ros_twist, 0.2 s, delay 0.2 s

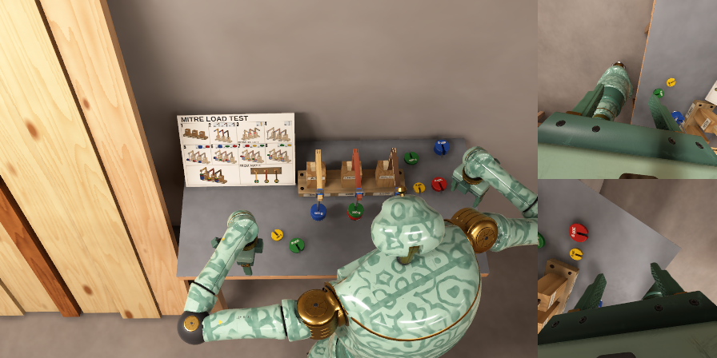R 226 -440 210, -6 -2 -100, -97 -25 7, 78. L 333 301 309, -6 0 -100, 83 -56 -5, 78. Base. Camera -297 484 1961, 45 -19 -87, -46 -88 -5

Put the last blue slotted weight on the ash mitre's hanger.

right_twist: {linear: {x: 0.000, y: 0.000, z: 0.000}, angular: {x: 0.00, y: 0.00, z: 0.00}}
right_gripper: {position: 0.078}
left_twist: {linear: {x: 0.000, y: 0.000, z: 0.000}, angular: {x: 0.00, y: 0.00, z: 0.00}}
left_gripper: {position: 0.078}
cmd_vel: {linear: {x: 0.010, y: -0.004}, angular: {z: 0.03}}
